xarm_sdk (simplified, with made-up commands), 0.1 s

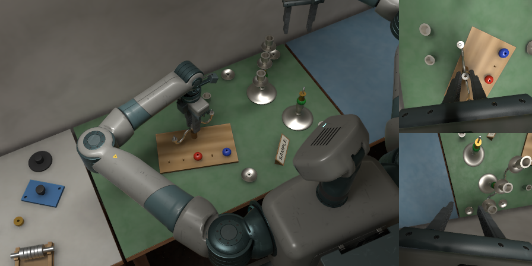R 702 -296 245, 0 0 -100, 28 96 0, 67. L 585 139 76, 0 0 -100, -95 -30 0, 23. Base. Camera -280 407 1388, 53 -17 -83, -38 -92 -5
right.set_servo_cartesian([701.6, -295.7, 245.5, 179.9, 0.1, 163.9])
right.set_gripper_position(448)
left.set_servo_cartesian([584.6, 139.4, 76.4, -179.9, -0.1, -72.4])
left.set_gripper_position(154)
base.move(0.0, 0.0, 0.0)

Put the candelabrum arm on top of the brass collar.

right.set_servo_cartesian([701.1, -295.7, 245.8, 179.9, 0.1, 163.9])
left.set_servo_cartesian([574.7, 118.3, 123.7, -180.0, -0.1, -73.1])
left.set_gripper_position(0)
